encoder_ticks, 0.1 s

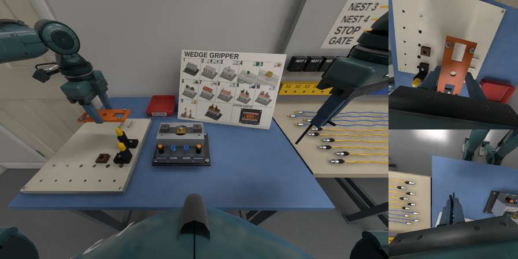R joints 117 66 -81 120 -63 111 -141, 332 -274 1069, 3 1 -100, -36 93 0, 4. L joints 125 55 -117 98 108 -89 -52, 466 304 989, 3 1 -100, 100 0 3, 59. Torso joints 312. Base. Head 0 43. Camera 112 0 1245, 73 0 -68, 0 -100 0
3375,2804,1128,3418,1326,3314,444,4,3468,2674,721,3161,3277,1031,1461,59,312,0,0,2048,2049,2537

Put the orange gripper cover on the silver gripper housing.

3376,2805,1129,3417,1327,3315,444,0,3485,2606,743,3199,3319,1045,1559,49,311,0,0,2048,2049,2537
